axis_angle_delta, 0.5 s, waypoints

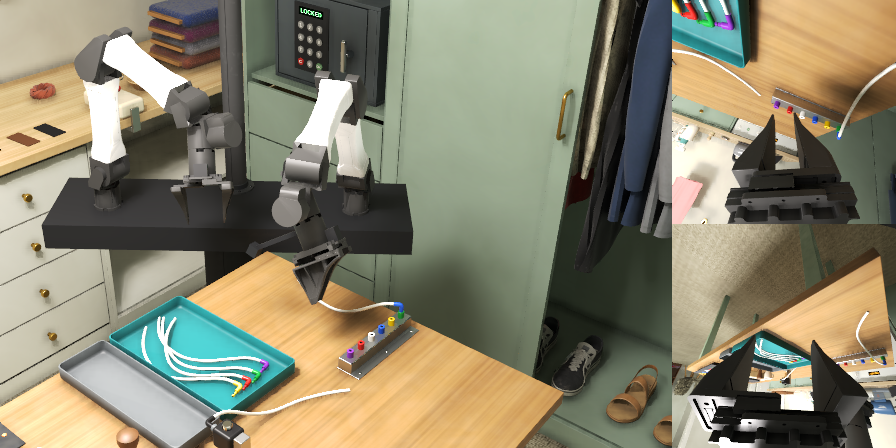R 265 -33 123, 51 6 -86, -8 100 3, 75. L 535 208 110, 45 39 -80, -88 32 -34, 26. Camera 1878 222 1056, -86 1 -50, 0 100 2

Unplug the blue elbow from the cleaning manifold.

right position: 0.0 0.0 0.0
left position: -6.4 13.5 -1.2; rotation: 0.31 0.60 0.74 16.6
